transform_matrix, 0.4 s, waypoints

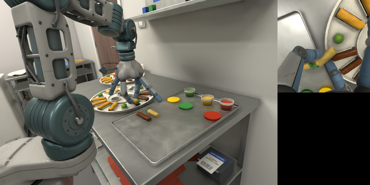R 469 52 64, -2 2 -100, 91 42 -1, 17, tips 0 -17 158, 116 0 144, 0 19 158, -120 0 141. Base. Camera 187 -472 320, 48 80 -37, 82 -56 -14
matrix: -0.417 0.909 -0.016 0.469 0.909 0.417 0.020 0.052 0.025 -0.006 -1.000 0.064; gripper: 0.017; thumb: 0.000 -0.017 0.158; index: 0.116 0.000 0.144; middle: 0.000 0.019 0.158; ring: -0.120 0.000 0.141
base: 0.000 0.000 0.000

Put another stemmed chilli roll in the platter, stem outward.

matrix: -0.793 0.609 -0.013 0.509 0.609 0.793 0.011 0.119 0.017 0.001 -1.000 0.063; gripper: 0.002; thumb: 0.000 -0.014 0.157; middle: 0.000 0.015 0.156; ring: -0.121 0.000 0.141
